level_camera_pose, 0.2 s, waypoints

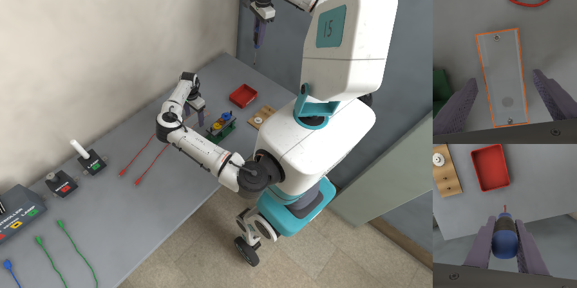R 180 707 1002, 1 100 0, -40 0 92, 29. L -125 968 750, 0 100 0, -71 0 70, 88. Base. Camera 1006, -1 85 53, 100 2 0
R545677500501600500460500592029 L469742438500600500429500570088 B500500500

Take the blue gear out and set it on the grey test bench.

R545677500501600500460500592000 L470733437500600500429500570048
